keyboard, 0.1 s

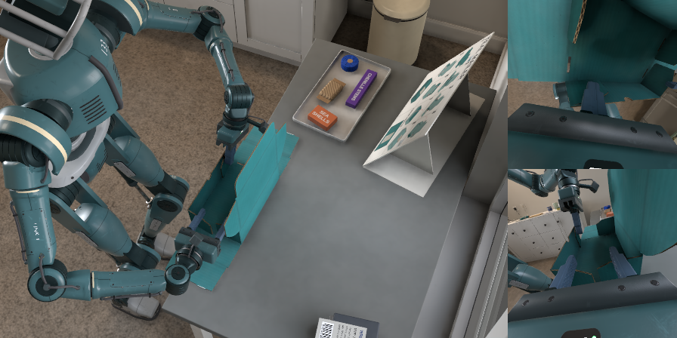R -186 1464 827, 39 16 91, 92 1 -40, 62. L -152 1484 1029, -19 93 -33, -41 -38 -83, 0. Base. Camera 2322, -5 83 56, 100 5 0

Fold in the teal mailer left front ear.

-
